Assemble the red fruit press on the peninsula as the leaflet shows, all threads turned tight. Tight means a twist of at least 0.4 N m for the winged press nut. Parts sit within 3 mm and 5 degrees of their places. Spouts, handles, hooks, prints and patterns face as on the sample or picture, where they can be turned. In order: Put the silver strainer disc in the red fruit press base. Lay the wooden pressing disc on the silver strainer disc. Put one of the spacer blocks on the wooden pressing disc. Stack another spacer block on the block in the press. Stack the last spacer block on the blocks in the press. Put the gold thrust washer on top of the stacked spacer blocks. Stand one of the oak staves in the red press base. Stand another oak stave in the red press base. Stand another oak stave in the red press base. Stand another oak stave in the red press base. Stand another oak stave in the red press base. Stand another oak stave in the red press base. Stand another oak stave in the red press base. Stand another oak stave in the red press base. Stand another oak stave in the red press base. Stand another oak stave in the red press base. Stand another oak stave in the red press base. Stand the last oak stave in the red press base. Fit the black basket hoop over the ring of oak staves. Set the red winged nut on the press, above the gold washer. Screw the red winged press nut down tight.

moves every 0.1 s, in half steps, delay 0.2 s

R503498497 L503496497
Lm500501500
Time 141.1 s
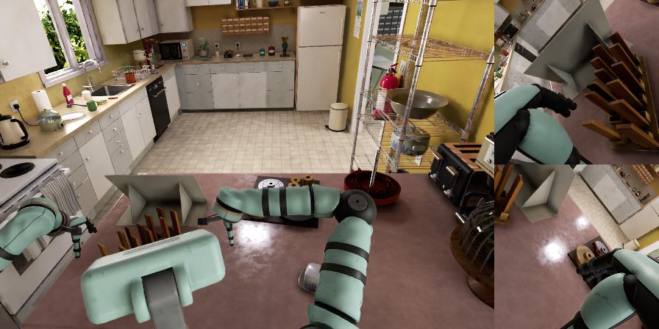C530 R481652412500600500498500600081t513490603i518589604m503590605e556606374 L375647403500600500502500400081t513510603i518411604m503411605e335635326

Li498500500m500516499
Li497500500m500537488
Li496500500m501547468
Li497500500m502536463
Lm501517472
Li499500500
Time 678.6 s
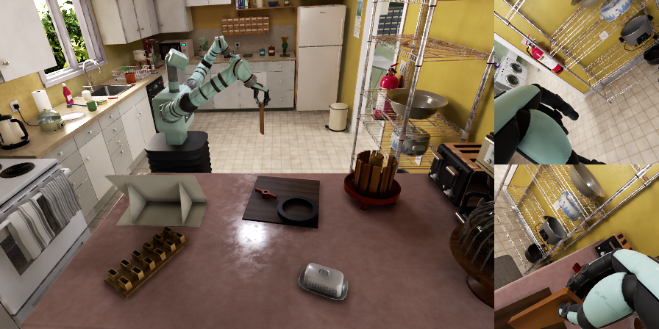C530 R519609576500600500598500521006t513529604i520547605m505548604e436602572 L484605767500600501402500479039t513496605i513425605m505464562e427604812

R503502511 B569500501
B569500501
B568500501
B567500500
B567500500
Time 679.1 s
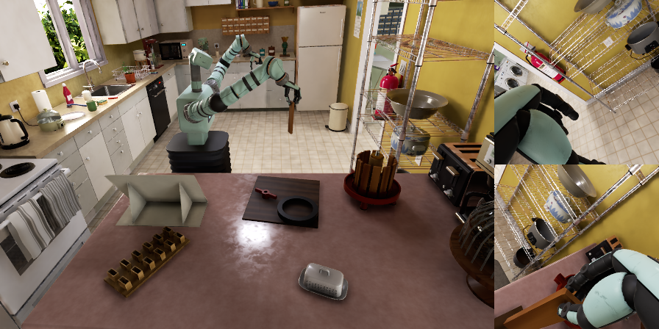C530 R557609574500600500598500522006t513529604i520547605m505548604e475602569 L521605765500600500402500479039t513496605i513425605m505464562e465604808

B565499500
B563499501
B562499501
Rt501516494i497489495m500495498 B561499501
B558500500
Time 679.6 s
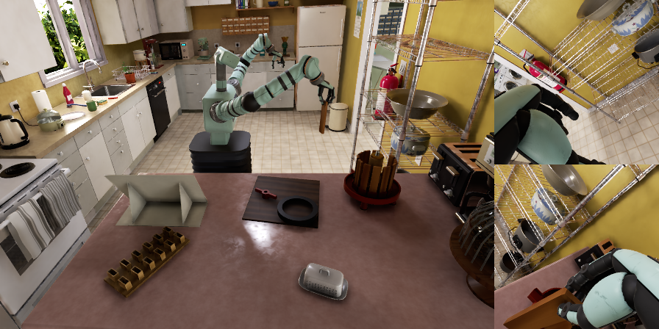C530 R592608570500600500598500522006t513529604i520547605m505548604e511602565 L556605761500600501402500479039t513496605i513425605m505464562e500604805

B555500500
B553499501
Ri499490496 B550499501
B547500500
B545500500
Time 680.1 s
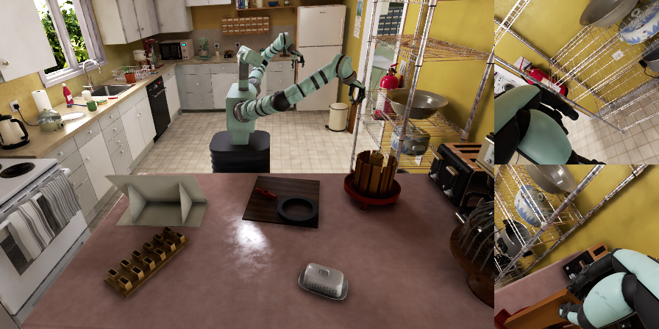C530 R624608568500600500598500522006t512529604i519547605m505548604e541602562 L588605759500600501402500478039t513496605i513425605m505464562e530604802

B542499500
B539499500
B535500501
B531500501
B528499500
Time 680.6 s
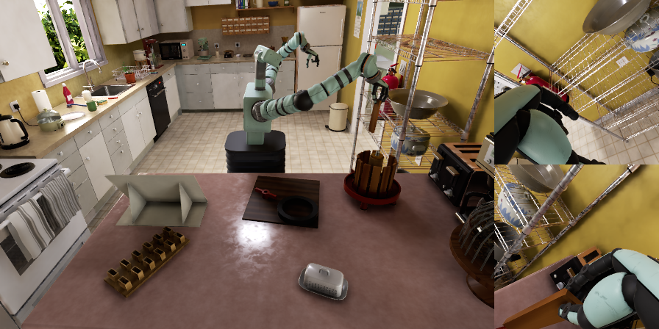C530 R648609566500600500598500522006t512529604i519547605m505549605e564602560 L612605756500600501402500478039t513496605i513425605m505464562e552604801

B524499500
B520500500
B517500500
B513500500
B509500500
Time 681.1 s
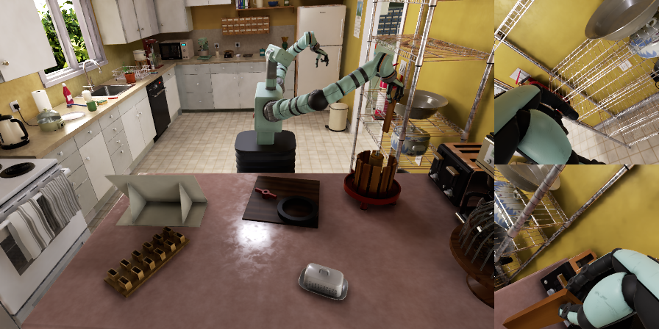C530 R661609564500600500598500522006t512529604i519547605m505549605e576602559 L625605755500600501402500478039t513496605i513425605m505464562e565604799

B505500500
hold
hold
hold
hold
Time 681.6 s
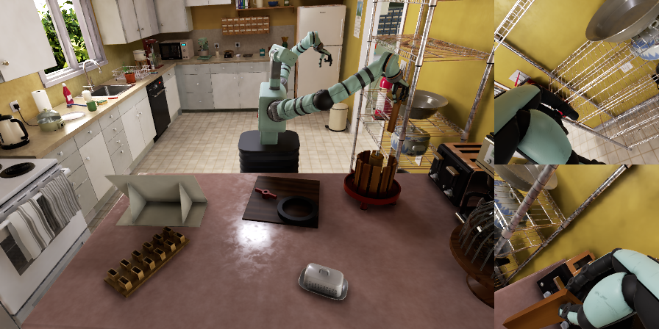C530 R665608564500600500598500522006t512529604i519547605m505549605e579602559 L628605755500600501402500478039t513496605i513425605m505464562e568604799

hold
R501524499500494500500
R500546497500488500500
R502572496500482500500
R502592493500476500500
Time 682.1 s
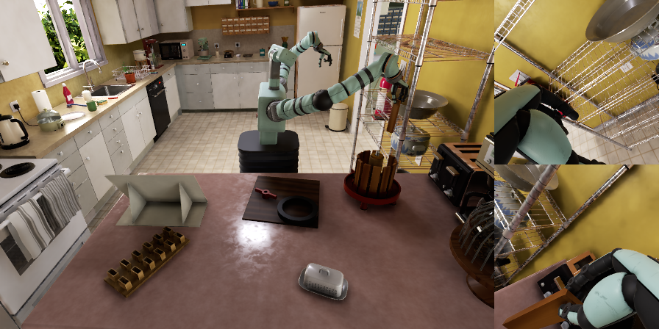C530 R665612564500600500597500525006t512529604i519547605m505549605e579605557 L628605755500600501402500478039t513496605i513425605m505464562e568604799

R503602492501474501500
R506606494501472501500
R506606494500472500500
R503604492500472500500
R488592478500474500500
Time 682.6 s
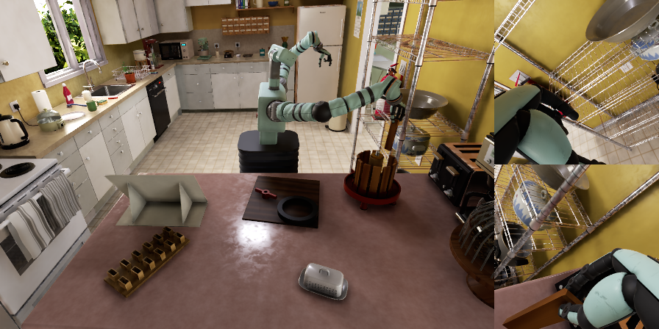C530 R667638563499600500588501547006t512529604i519547605m505549605e578618552 L628605755500600501402500478039t513496605i513425605m505464562e568604799

R474576464500478500500e488528487
R467550460500484500500
R468524464500490500500
R481508480
R493502496500498500500
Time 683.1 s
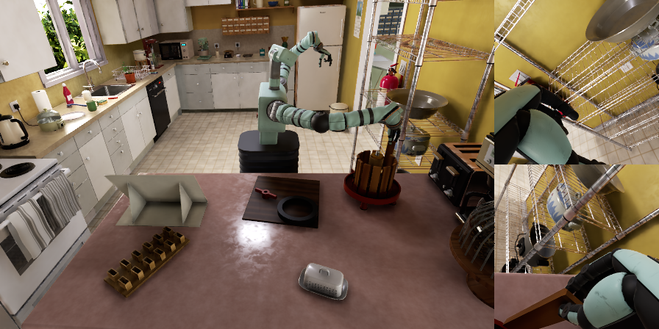C530 R662658555499600500577500564006t512529604i519547605m505549605e575626549 L628605755500600501402500478039t513496605i513425605m505464562e568604799

hold
hold
hold
hold
R494502500
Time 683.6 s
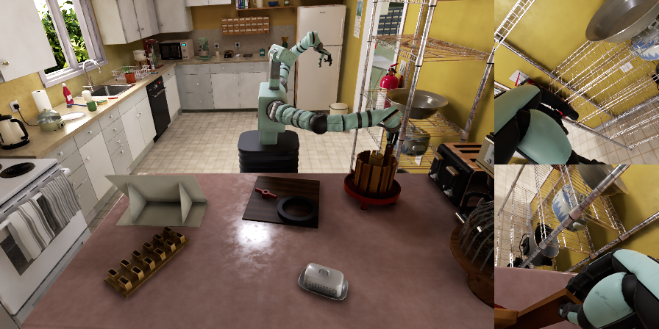C530 R661658553499600500576500565006t512529604i519547605m505549605e575626549 L628605755500600501402500478039t513496605i513425605m505464562e568604799

R494504500
R497504500
hold
hold
hold
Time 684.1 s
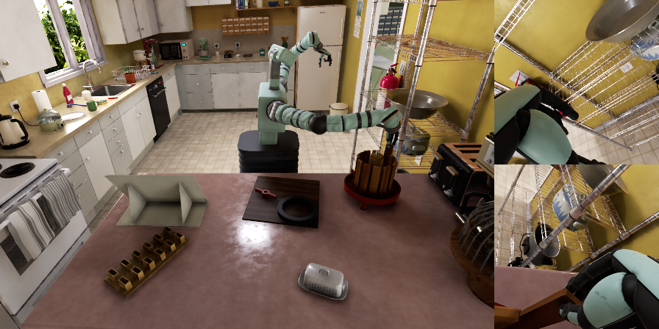C530 R661659553499600500576500565006t512529604i519547605m505549605e575626549 L628605755500600501402500478039t513496605i513425605m505464562e568604799

R483498494500506497500
R471498487502512493500
R466498482502514493500
R469500482503512494500
R480510491
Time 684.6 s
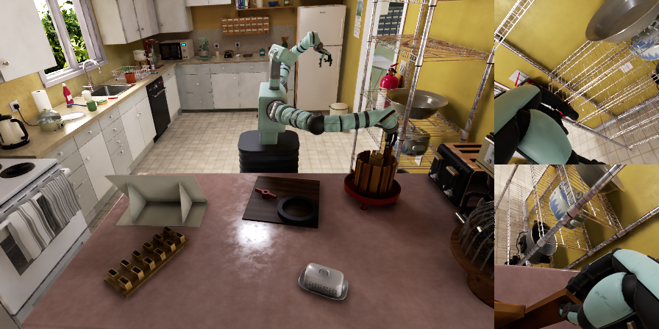C530 R657658551502600500579498561006t512529604i519547605m505549605e567625545 L628605755500600501402500478039t513496605i513425605m505464562e568604799

R493520498501502499500
R500524500
R500526500
R496530501
R496528501
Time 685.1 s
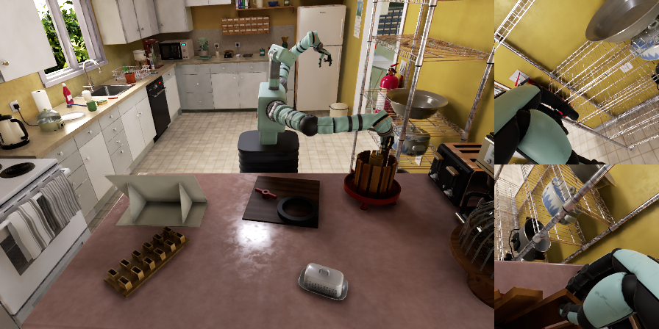C530 R655662549505600502582495557006t512529604i519547605m505549605e563626544 L628605755500600501402500478039t513496605i513425605m505464562e568604799

R496518501
hold
hold
hold
hold
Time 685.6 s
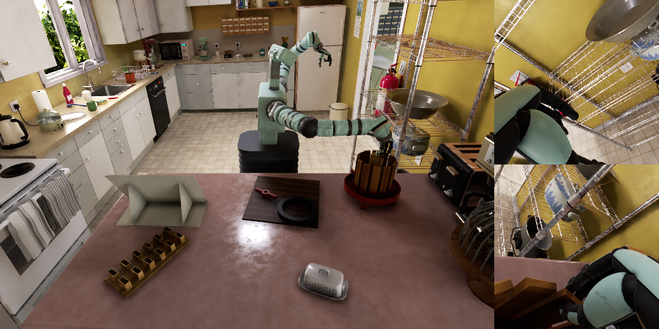C530 R654667549505600502582495557006t512529604i519547605m505549605e563627544 L628605755500600501402500478039t513496605i513425605m505464562e568604799

hold
R499502501
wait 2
R499500501t501512496i499493497m500496498
Rt500504499i500497499m500499499
Rt500499500i500501500m500501500
R497500500t500499500i500501500m500501500
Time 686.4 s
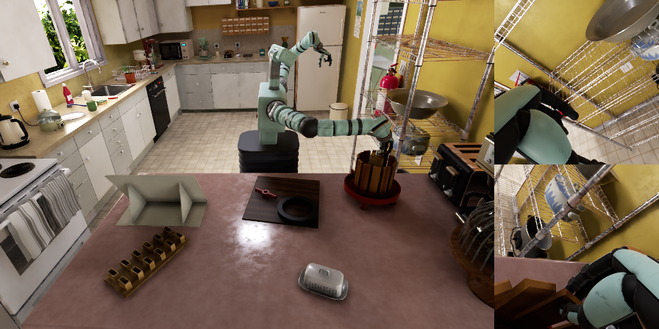C530 R655667549505600502582495557006t512529604i520547605m505549605e563628544 L628605755500600501402500478039t513496605i513425605m505464562e568604799

Rt500498500i499502500m500502500
Rt500498500i500502500m500502500
Rt500495500i500507500m500505500
hold
Rm500504500
Ri500503500
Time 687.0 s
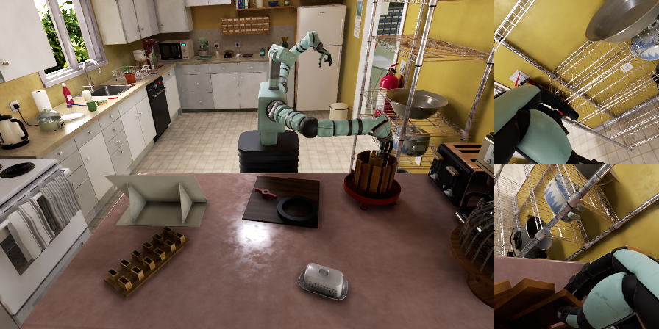C530 R655667549505600502582495557016t512525604i520552605m505553605e563627544 L628605755500600501402500478039t513496605i513425605m505464562e568604799

Rt501499500 Lm500500501
Lt500503500i502496500m500499510
Lt500509500i504491500m499488529
Lt500513499i505490500m499469539
Lt500512499i505490499m500451532
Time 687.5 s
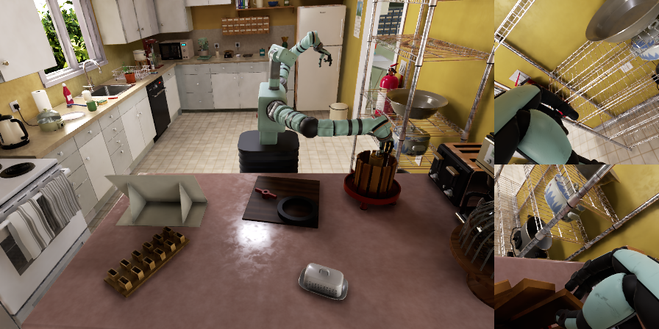C530 R655667549505600502582495557022t513522604i520556605m505556605e563627544 L628605755500600501402500478041t513497605i514423605m505464568e568604799

Li504494499m501461516
Lm501476502
Lm501489499
hold
hold
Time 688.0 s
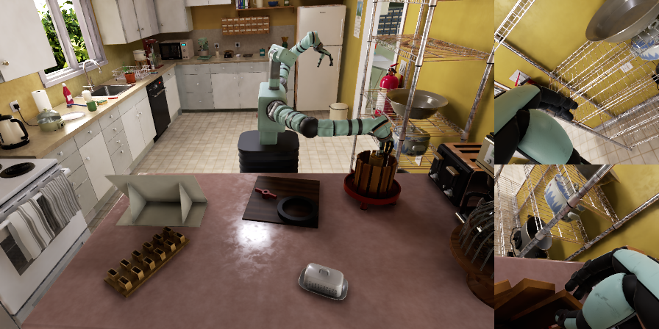C530 R655667549505600502582495557022t513522604i520556605m505556605e563627544 L628605755500600501402500478081t513510603i520411604m505415605e568604799

hold
hold
hold
hold
hold
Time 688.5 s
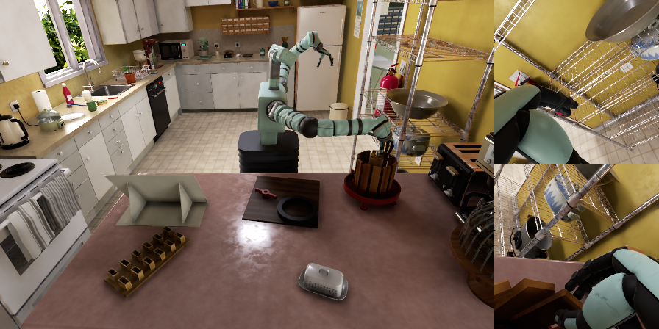C530 R655667549505600502582495557022t513522604i520556605m505556605e563627544 L628605755500600501402500478081t513511603i520411604m505411605e568604799

hold
hold
hold
hold
hold
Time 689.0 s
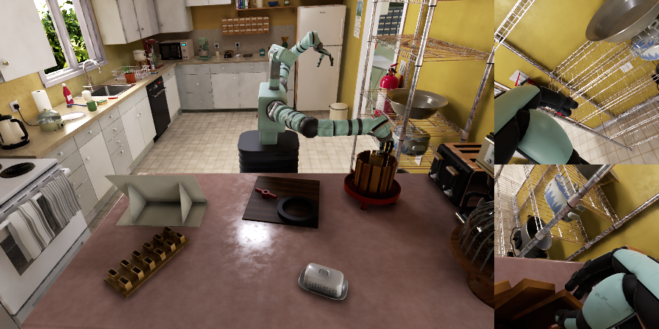C530 R655667549505600502582495557022t513522604i520556605m505556605e563627544 L628605755500600501402500478081t513511603i520411604m505411605e568604799

hold
hold
hold
R499498501 L499502499
R499482501 L507504487500498500500
R497466506i500501500m500501500 L519506471500496500500
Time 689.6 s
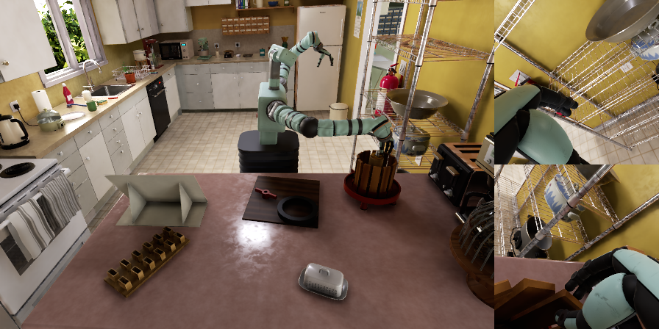C530 R655666549505600502582495557022t513522604i520556605m505556605e563627544 L628605755500600501402500478081t513511603i520411604m505411605e568604799

R498464524500504497500 L535508450500494500500
R499474545502506496500t500498500i500502500m500502500 L547510436500490500500
R498504568503510497500i500501500 L553510428500488500500
R499532583504512496500t500498500i500502500m500502500e487488498 L554510423499490499500
R499544589503512494500e490494498 L553510422499490499500
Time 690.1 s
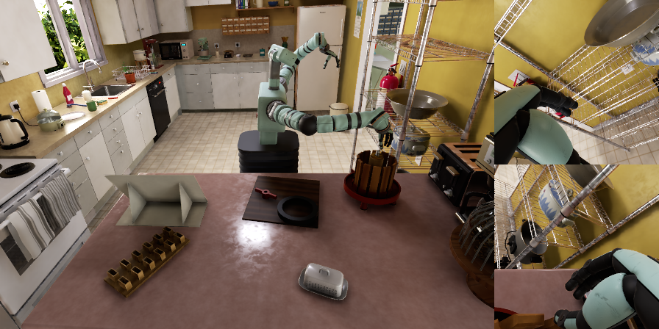C530 R655660559507600502585493553024t513521604i520558605m505558605e561624543 L639606741499600501404499471081t513511603i520411604m505411605e584600790

R496544592503514494500t500498500i500502500m500502500 L551510423499488499500
R496544592504514493500 L551510426499490499500
R499546592504512493500t500498500i500502500m500502500 L548510432499490499500
R501544593506512494500i500501500 L538508447500492497500
R499544592504514493500t500498500i500501500 L526506464500496497500e528500457
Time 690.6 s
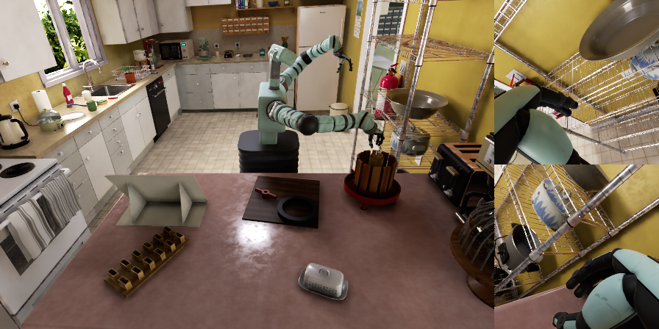C530 R655672584512599504590487542029t513519604i520560605m505560605e562625544 L655609720498600500408499461081t513511603i520411604m505411605e601595772

R498544593503514494500i500501500 L512504483499498499500e518504475
R498542593503512494500t500498500m500501500 Le507504490
R498542590502512493500i500501500
R499540583502512493500i500501500m500501500
R500530564503510494500
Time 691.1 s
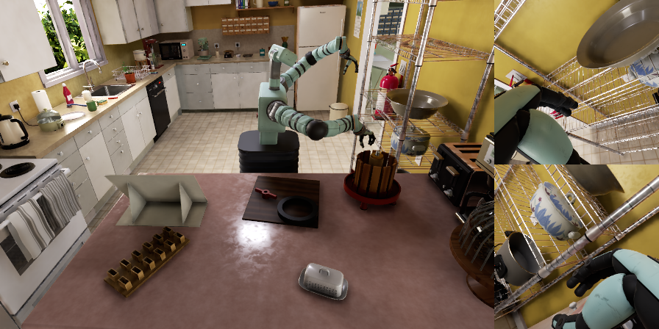C530 R655685609518598505594481530033t512517604i520562605m505562605e573635548 L659609715499600500409499459081t513511603i520411604m505411605e605596766

R499522545503508497500
R498512524
hold
hold
hold
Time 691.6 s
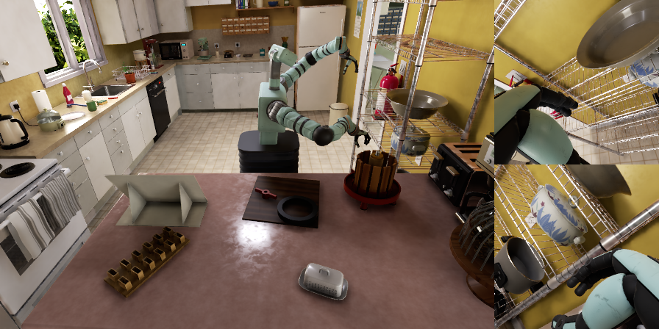C530 R655689620521598505595479524033t512516604i520563605m505562605e580642552 L659609715499600500409499459081t513511603i520411604m505411605e605596766

R497502500 L497502500
L497502500
R499504499 L492502500
L490500501
hold
hold
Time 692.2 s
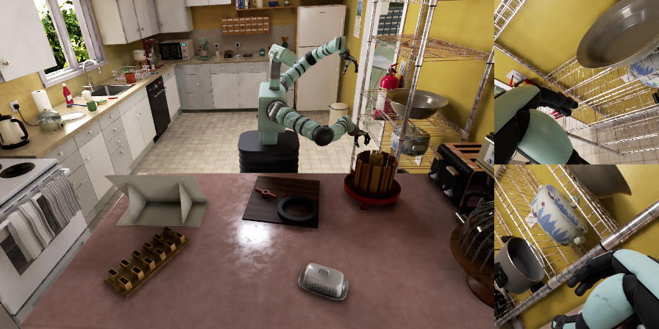C530 R655690619521598505595479525033t512516604i520563605m505562605e580643552 L658609715499600500409499459081t513511603i520411604m505411605e604596767

hold
L497502500
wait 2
B500501496
B500503490
B501505483
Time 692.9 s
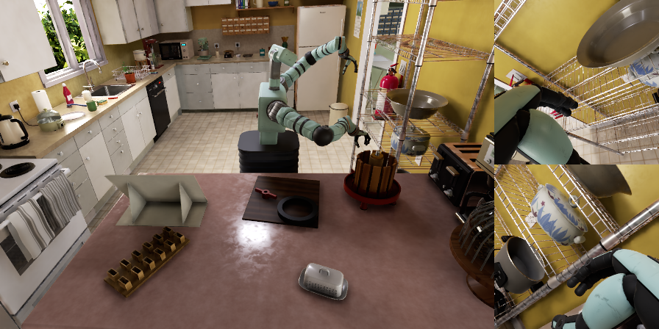C530 R655690619521598505595479524033t512516604i520563605m505562605e579643552 L658609715499600500409499459081t513511603i520411604m505411605e605595766

B502507476
B502508470
B501509464
B502511458
B503514451
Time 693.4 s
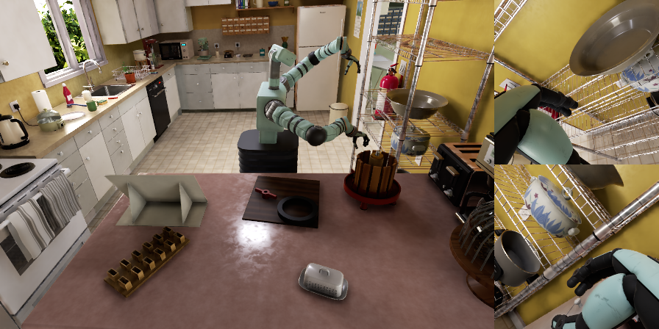C530 R650689614521598503596479516033t512516604i520563605m505562605e568642552 L661609710500600499405499467081t513511603i520411604m505411605e615595762

B503515445
B503516441
B504518437
B504520433
B504521429
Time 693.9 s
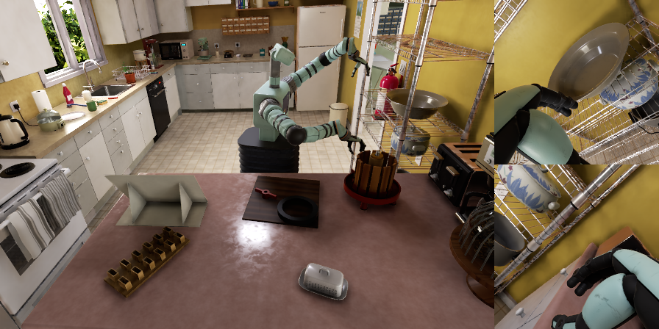C530 R638690597521598499598479496033t512516604i520563605m505562605e543643555 L668609688499600500401499487081t513511603i520411604m505411605e635595748

B504521425
B504521423
B505522420
B505523419
B505523418
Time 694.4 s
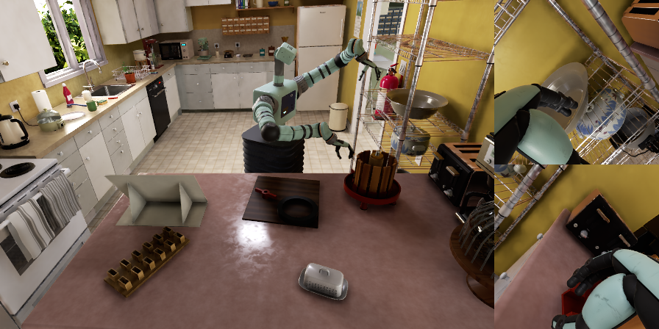C530 R616689582520598493593478469033t512516604i520563605m505562605e512642568 L670609661500600500401499516081t513511603i520411604m505411605e656595726

B505523417
B505523417
B505523418
B505522419
B505522420
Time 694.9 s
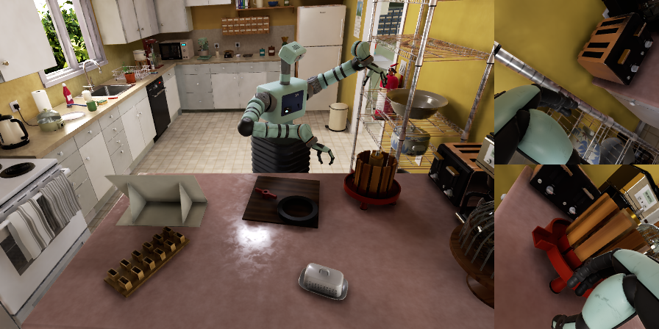C530 R587689572517598487578478441033t512516604i520563605m505562605e485642591 L664609630500600500411499546081t513511603i520411604m505411605e671595696

B505521423
B505520426
B505520429
B504519433
B504518437
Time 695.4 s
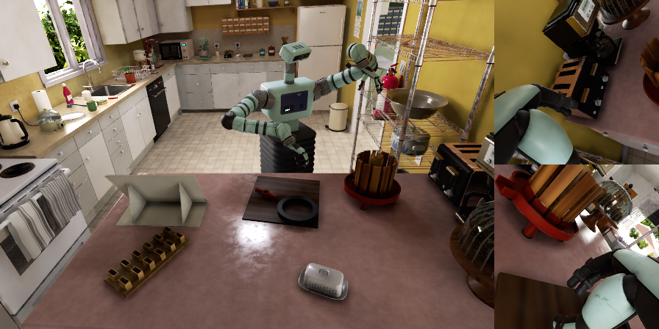C530 R557689572513598482557478421033t512516604i520563605m505562605e469643618 L646608605500600500429500570081t513511603i520411604m505411605e676597665

B503517441
B503515446
B502513452
B502512458
B502510464
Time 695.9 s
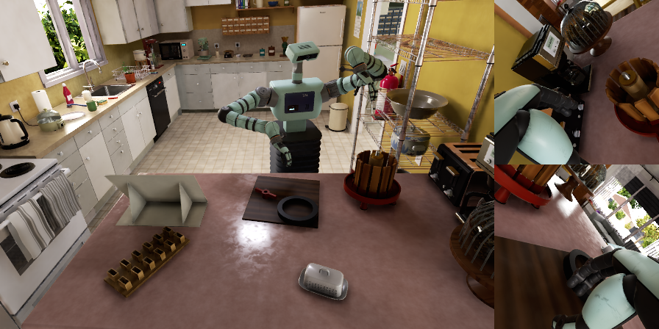C530 R538689577508598480537479410033t512516604i520563605m505562605e461643642 L633609588500600501447499585081t513511603i520411604m505411605e674597642

B502508470
B501506476
B501505483
B500503490
B501501496
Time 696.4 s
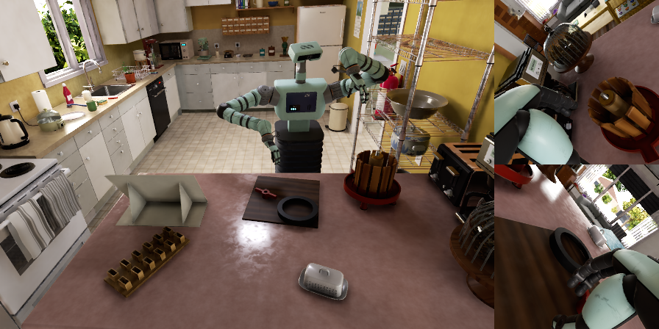C530 R527689582505598479526479406033t512516604i520563605m505562605e459643654 L623609581500600501457499590081t513511603i520411604m505411605e671597631

B510500500
R499504496 B524500501
B538500501
B546500500
B548500500
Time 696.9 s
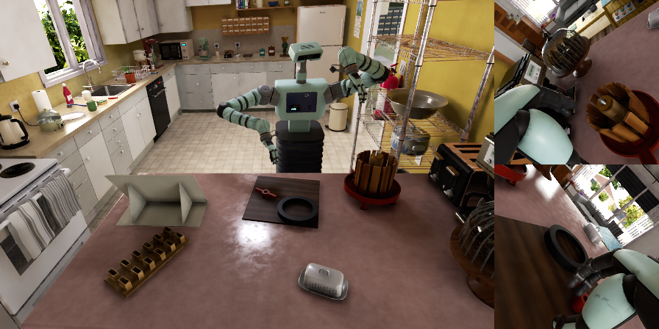C530 R526688578505597478525478406033t512516604i520563605m505562605e459643644 L621608577500600500458500591081t513511603i520411604m505411605e669598621

R500504494500500500500 L499500490 B543500500
B533500501
B517500500
L502492523
hold
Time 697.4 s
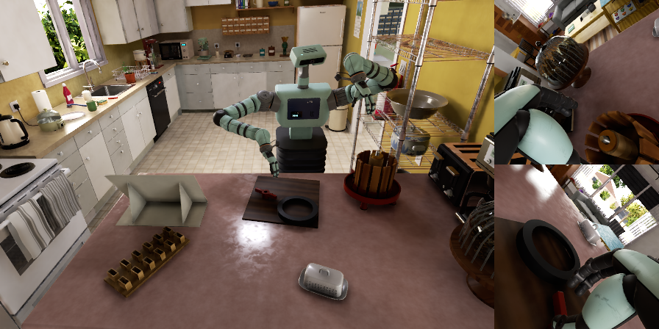C530 R524690551505598480525479406033t512516604i520563605m505562605e457643626 L620610549500600501458499591081t513511603i520411604m505411605e669597603

hold
hold
hold
hold
hold
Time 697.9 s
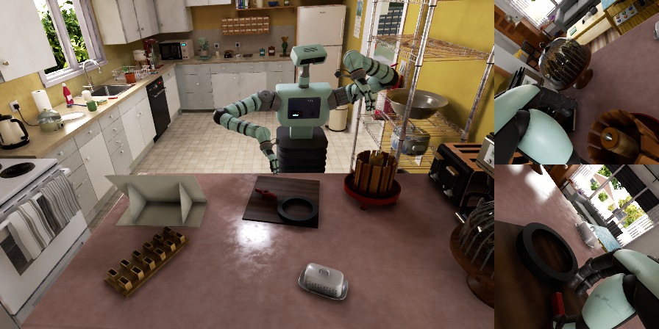C530 R524689554505598479525478406033t512516604i520563605m505562605e457643627 L620609553500600500458500591081t513511603i520411604m505411605e669597603

hold
hold
hold
hold
hold
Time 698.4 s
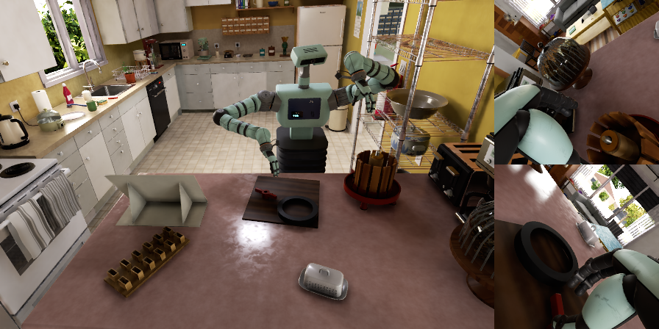C530 R524689554505598479525478406033t512516604i520563605m505562605e456643626 L620609552500600500458500591081t513511603i520411604m505411605e669596603

hold
R512504483499502499500
R526504467499506499500 L497502497
R542506449497508500500
R555512436496510498500
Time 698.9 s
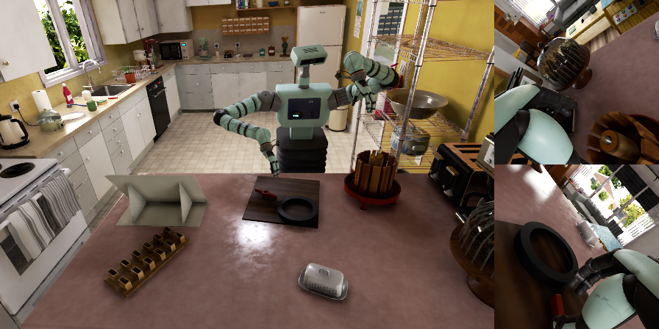C530 R526689551505597478524478406033t512516604i520563605m505562605e459645623 L620609552500600500458500591081t513511603i520411604m505411605e669597603

R560524432494512497500
R555536436494514500500
R541538453494510500500
R526532469496506498500
R512522483
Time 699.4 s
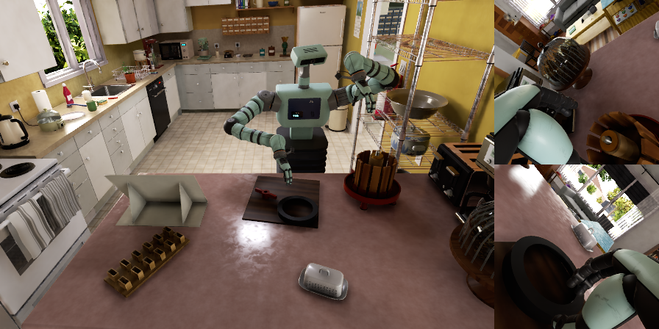C530 R542695535503597475514474404034t512516604i520563605m505562605e476654609 L620609551500600501458499591081t513511603i520411604m505411605e669597603

hold
hold
hold
hold
hold
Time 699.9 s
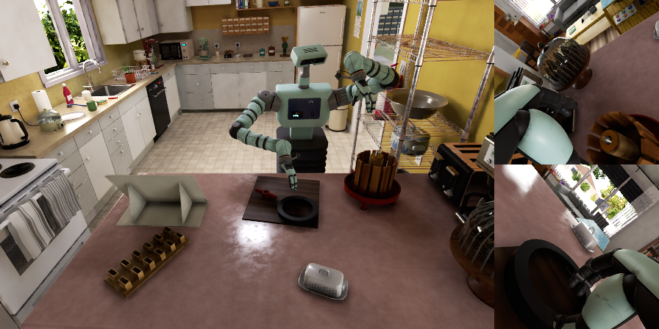C530 R544698533504596473512473405034t512516604i520563605m505562605e479656608 L620609552500600501458499591081t513511603i520411604m505411605e669596603

R496506493
R496506490
hold
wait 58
R499522493
R500542489500502500500e507516502
